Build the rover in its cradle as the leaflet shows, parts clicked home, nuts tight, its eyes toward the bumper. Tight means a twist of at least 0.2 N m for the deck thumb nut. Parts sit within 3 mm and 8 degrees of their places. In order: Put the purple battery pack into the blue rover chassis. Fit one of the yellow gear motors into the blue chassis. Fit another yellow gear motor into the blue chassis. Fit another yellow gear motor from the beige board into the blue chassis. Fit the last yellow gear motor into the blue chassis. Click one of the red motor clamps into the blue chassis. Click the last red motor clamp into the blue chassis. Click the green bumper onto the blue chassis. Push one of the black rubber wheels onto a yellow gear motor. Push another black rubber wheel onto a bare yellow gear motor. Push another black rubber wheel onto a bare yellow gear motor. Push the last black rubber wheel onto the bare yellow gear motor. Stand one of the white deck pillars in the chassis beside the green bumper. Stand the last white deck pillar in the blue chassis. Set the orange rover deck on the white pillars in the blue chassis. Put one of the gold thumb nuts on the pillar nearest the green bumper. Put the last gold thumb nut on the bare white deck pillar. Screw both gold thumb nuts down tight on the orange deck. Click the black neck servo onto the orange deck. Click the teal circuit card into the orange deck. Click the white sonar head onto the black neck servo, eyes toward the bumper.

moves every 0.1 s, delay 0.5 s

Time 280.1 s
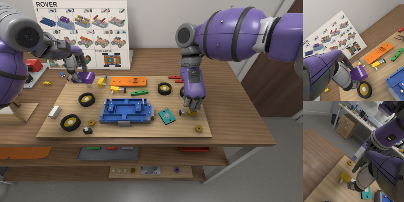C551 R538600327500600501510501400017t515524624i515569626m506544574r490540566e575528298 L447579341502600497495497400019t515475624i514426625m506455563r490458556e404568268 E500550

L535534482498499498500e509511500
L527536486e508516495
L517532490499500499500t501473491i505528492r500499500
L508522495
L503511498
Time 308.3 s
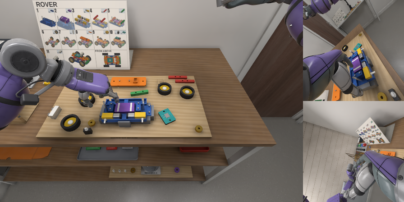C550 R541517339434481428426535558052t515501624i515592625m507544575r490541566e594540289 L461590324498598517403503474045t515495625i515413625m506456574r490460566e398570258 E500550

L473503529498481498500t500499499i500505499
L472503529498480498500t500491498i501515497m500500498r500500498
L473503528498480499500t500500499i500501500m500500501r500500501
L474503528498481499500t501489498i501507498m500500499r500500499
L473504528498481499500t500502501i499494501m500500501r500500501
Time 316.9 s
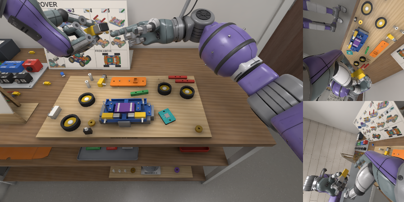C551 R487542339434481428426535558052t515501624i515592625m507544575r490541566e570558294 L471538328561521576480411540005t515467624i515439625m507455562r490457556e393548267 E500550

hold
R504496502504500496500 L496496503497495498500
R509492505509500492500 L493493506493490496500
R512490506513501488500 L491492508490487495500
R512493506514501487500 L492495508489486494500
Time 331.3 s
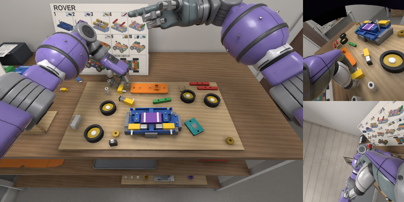C551 R500530340433480428427536558052t515501624i515592625m507544575r490541566e579552294 L470607358500600500401500516010t515470625i515434625m506457574r490459566e437557294 E500550

L500498500t503479492i504521492m500500497r500500497
L500488498502502500500t503472488i505526488
L500477495506505501500i504525489m500500497r500500497
L501474491510509501500i504526489m500500497r500500497
L501475487512512502500m500500497
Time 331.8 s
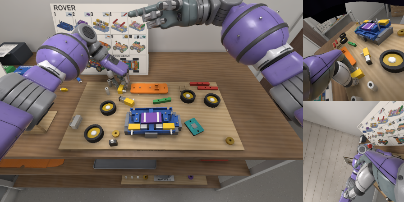C550 R500530340433480428427536558052t515501624i515592625m507544575r490541566e579552294 L470607358500600500401500516006t515467625i515437625m506457574r490459565e437557294 E500550

L501477486513513502500m500500497r500500497
L501476487514514502500
L501477488514514502500t507475489m500500497r500499497
L501476488514514502500e482496493
L501476489513514501500t509475489m500500497r500499498
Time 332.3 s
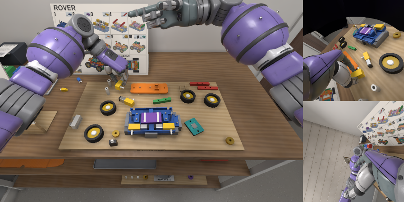C550 R500530340433480428427536558052t515501624i515592625m507544575r490541566e579552294 L470597355499599513404495527003t514465624i519438625m506456569r490459561e429560290 E500550

L501476490513514501500
L501476490514514502500t509475490i500527488m500499498r500499499
L500476490514514502500
L500476491514514502500
L500476491514514502500
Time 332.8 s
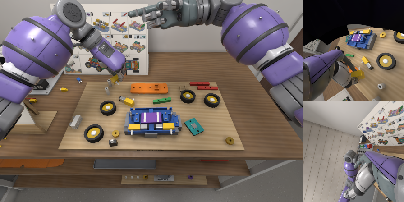C551 R500530340433480428427536558052t515501624i515592625m507544575r490541566e579552294 L471586350500593536413483546002t513465623i520438625m506456566r490458557e421560287 E500550

L500475491514514502500
L499476491513514502500
L500476491514514502500
L500477491514514502500
L500477491514514502500
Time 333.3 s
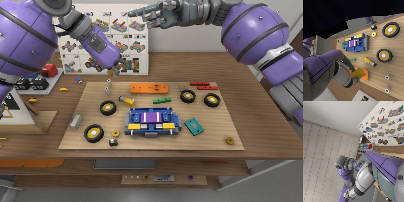C551 R500530340433480428427536558052t515501624i515592625m507544575r490541566e579552294 L472571345511580560429464560004t519466624i518438625m506455563r490457556e413557283 E500550

R498501500 L499477492514514502500
R491506501 L499475492514514502500
R482512503 L500476492514514502500
R478523504e486507503 L500476492514514502500
R478531503e486510501 L499477492514514502500
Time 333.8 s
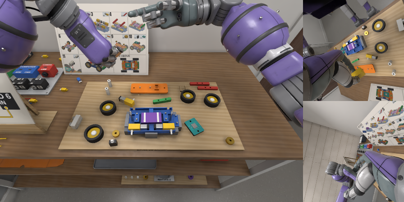C550 R500530340433480428427536558052t515501624i515592625m507544575r490541566e579552294 L472558341524563573447445565004t519466624i518438625m506455563r490457556e409554281 E500550

R481526499 L499477492514514502500
R484514495 L500478492514514501500
R490506495 L500483490514514501500
L500489488514514502500
L500499485514513502500
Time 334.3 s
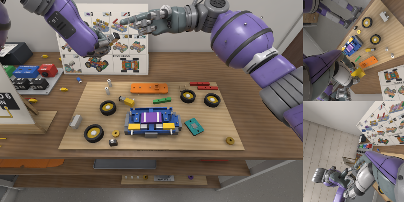C551 R493537341433480428427536558052t515501624i515592625m507544575r490541566e575553294 L472546337540546579463429560004t519466624i518438625m506455563r490457556e406551279 E500550

L502507486513512502500
L507511494510509501500
L512509505505505501500t501474489i502526488m500499499
R500500501 L510506507
hold
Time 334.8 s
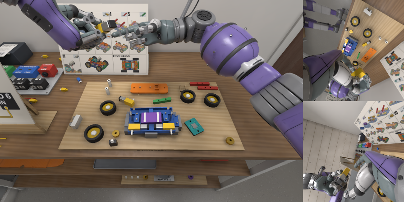C551 R487543340433480428427536558052t515501624i515592625m507544575r490541566e571557294 L473537331560526575481413545004t519466624i518438625m506455563r490457556e400551274 E500550

L500500500
hold
R501499499501500500500
R504496497506498498500
R507493495511497495500
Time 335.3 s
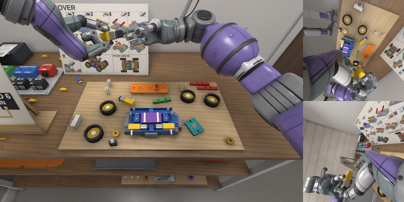C551 R487543340433480428427536558052t515501624i515592625m507544575r490541566e571557294 L477540331566520572487409538005t518466624i518438625m506454563r490457556e400554273 E500550

R508494494515496493500
R508499494516495493500
R507506494517495493500
R506511495517495492500
R504514496518495492500
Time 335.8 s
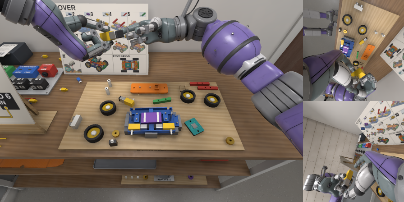C551 R489541339434488425427533559052t515501624i515592625m507544575r490541566e572555295 L477540331566520572486409538005t518466624i518438625m506454562r490457556e400554273 E500550

R503515496518495492500
R503516496517495492500
R504516496517495492500e506492500 L500499501
R504516496517495492500 L502495506496496498500
R504516496518495492500 L504491511492491497500
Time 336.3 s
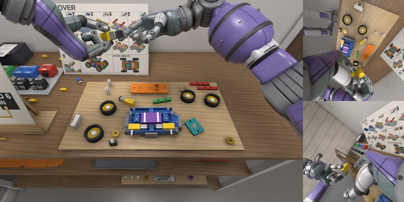C551 R492546336442520421425525562052t515501624i515592625m507544575r490541566e574550296 L477540331566520572486409538005t518466624i518438625m506454562r490457556e400554273 E500550

R503516495517495492500 L505492515489488497500
R503515495517495492500 L505495515488487497500
R503516495517495492500 L503503513487486496500
R503516495517495493500 L502509511488486496500
R503517494518495493500 L501516510487486496500
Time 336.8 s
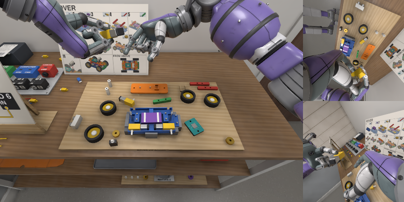C550 R495556334454551428423516561052t515501624i515592625m507544575r490541566e577548295 L478539333563523575482411543005t518466624i518438625m506454562r490457556e403553276 E500550

R503517494518495492500 L500519509487486496500
R503517494517495492500 L500521507488486496500
R503516494517495492500e511497496 L500521507488486496500
R503516494516495492500e510497496 L500522508487486496500
R504516494517495492500e511498495 L500522508487486496500
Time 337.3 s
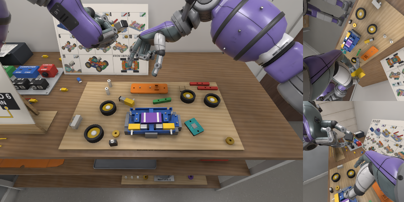C551 R497565332468577445419508558052t515501624i515592625m507544575r490541566e582547294 L478542340545537581464424555005t518466624i518438625m506454562r490457556e408551282 E500550

R504517493517495493500 L500521508487486496500
R505518492517495493500 L500521509487486496500
R505517492517495492500 L500521509487486496500
R505518492516495492500 L500522509487486496500
R503518494512496494500 L500522509488486496500
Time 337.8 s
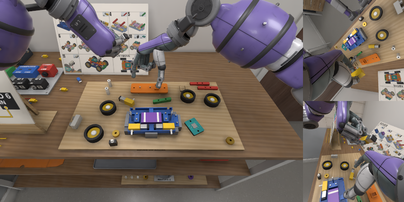C551 R499574330485594469415503552052t515501624i515592625m507544575r490541566e587546291 L478553344528553580445441559005t518466624i518438625m506454562r490457556e411555283 E500550

R502518496508498497500 L499522509488486496500
R501512498504499498500 L500521509487486496500
R501505499 L499521509487486496500
L499521509487486496500
R500500500 L499521509488487497500
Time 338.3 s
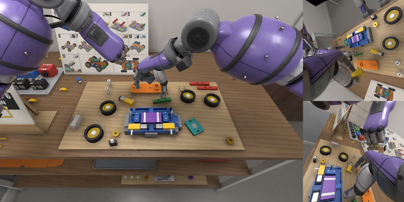C550 R502584327498600496411500545052t515501624i515592625m507544575r490541566e592548288 L477565348514570571426460554005t518466624i518438625m506454562r490457556e415558284 E500550

L500521509488487497500
L500522509488486496500
L498522510487486496500
L497521510487486496500
L496521511488486496500
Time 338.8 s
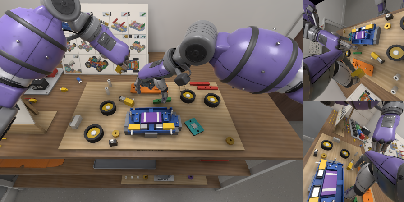C551 R503587326500600500410500544052t515501624i515592625m507544575r490541566e592549288 L476577353503584554412477541005t518466624i518438625m506454562r490457556e419561285 E500550

L496521511488486496500
L495520511488486496500
L495521512487486496500
L494521512488486496500
L494520511489487497500
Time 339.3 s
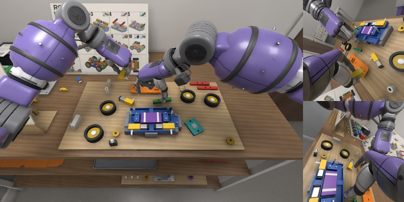C551 R503587326500600500410500544052t515501624i515592625m507544575r490541566e592549288 L475589357499594533403491521005t518466624i518438625m506454562r490457556e425563287 E500550

L495520508491490498500
L498519505494494498500
L499514502
L499505501500499500500
L499500500
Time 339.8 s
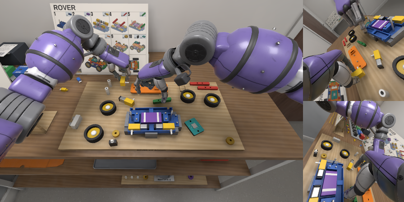C551 R503587326500600500410500544052t515501624i515592625m507544575r490541566e592549288 L472600362500599511400501497005t518466624i518438625m506454562r490457556e431562290 E500550

hold
L500498500500499500500
L502489499500496500500
L504479496500493500500
L507476492500488500500
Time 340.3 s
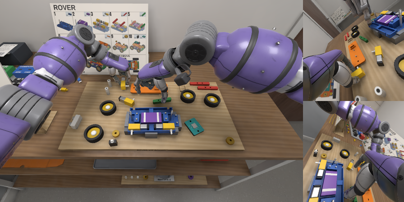C551 R503587326500600500410500544052t515501624i515592625m507544575r490541566e592549288 L471606363502600505400502491005t518466624i518438625m506454562r490457556e434562291 E500550

L509480489500483500500
L507484488500480500500e480510486
L502486488500479500500
L496490487500480499500
L490493485500480499500
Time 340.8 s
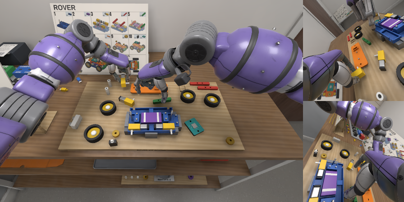C551 R503587326500600500410500544052t515501624i515592625m507544575r490541566e592549288 L473599362501600505402502481005t518466624i518438625m506454562r490457556e430564289 E500550

L485496485500480500500
L482498485500480500500
L481498485500480500500
L481498485500480500500
L481500486499481500500t503475490
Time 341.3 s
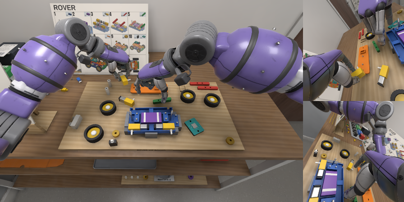C551 R503587326500600500410500544052t515501624i515592625m507544575r490541566e592549288 L473592355499600506415502447005t518466624i518438625m506454562r490457556e419569280 E500550

L480502487499480500500
L480505489500480500500
L481507491500480500500
L480510492500480500500
L480512493500481500500
